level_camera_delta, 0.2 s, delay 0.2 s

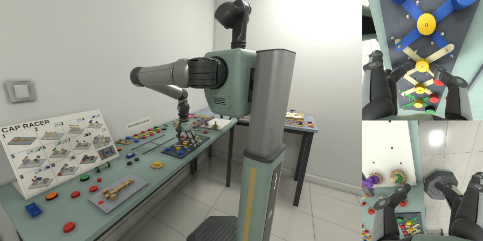R 366 348 1332, -1 100 0, 83 1 -55, 51, tips 0 -35 145, 23 100 131, 0 33 147, -23 102 129. L 20 432 1005, 3 100 -2, -84 4 55, 28, tips 0 23 143, 23 -87 141, 0 -23 146, -23 -78 145. Base. Camera 460, 0 27 96, 100 1 0

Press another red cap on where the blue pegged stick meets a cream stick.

R500500500500500500501t500500499i500502498m500500500r500499501 L495473496500501500513t500507501i500486489m500493501r500478486 B500500500
